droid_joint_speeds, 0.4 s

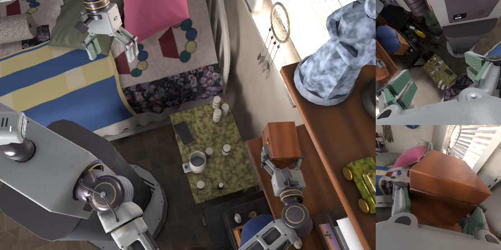R joints 102 123 -92 100 146 -60 113, 418 -650 68, 82 47 -33, 50 -87 0, 85. L joints 145 14 -107 80 -13 92 -101, 377 -95 279, -32 -27 -91, -28 94 -19, 112. Torso joints 489. Camera 48 -544 1013, 31 20 -93, 48 -88 -3

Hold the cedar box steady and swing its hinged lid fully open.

[0.01, 0.09, 0.05, 0.16, 0.08, -0.30, -0.09, 0.47, -0.30, -0.06, -0.03, -0.04, 0.32, -0.37, 0.18, 0.00, 0.000]
